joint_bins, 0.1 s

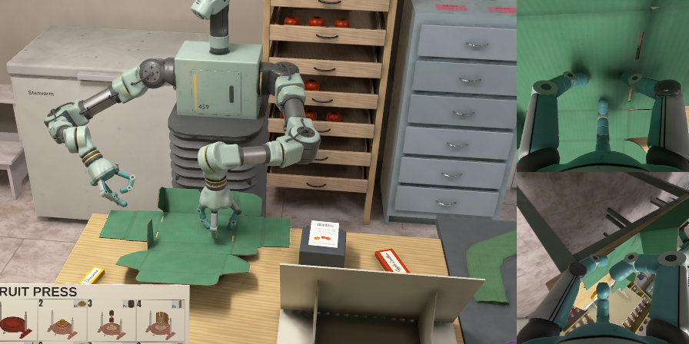R joints 20 61 -19 122 -115 71 139, 452 -236 817, 39 64 -66, 35 56 75, 10, tips 0 0 146, 17 9 108, -16 10 108. L joints 81 17 -79 80 -140 120 141, 552 67 815, -1 1 -100, -50 87 1, 51, tips 0 39 145, 28 -16 144, -25 -14 144. Torso joints 247. Base. Camera 2087 316 1938, -85 -7 -51, -10 100 2

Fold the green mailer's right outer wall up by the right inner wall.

133 124 124 121 127 130 123 17 128 128 128 128 128 128 128 128 128 128 128 128 128 128 128 128 105 128 128 128 129 127 128 127 127 128 128 128 128 128
